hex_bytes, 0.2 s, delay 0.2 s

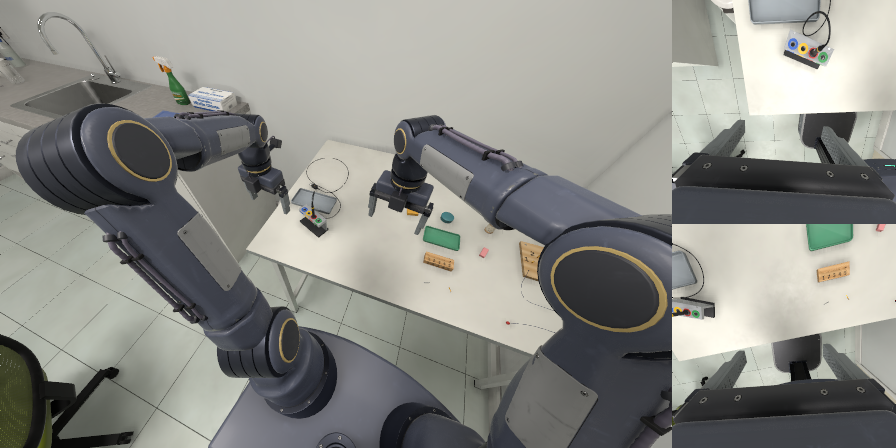R 146 451 373, 0 100 0, 88 0 -48, 110. L -194 498 480, 0 100 0, 88 0 -48, 110. Camera 735, 0 78 62, 100 0 0

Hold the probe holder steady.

81F76D87F87389E6E35D184F7F484C76A8CD8E35D1
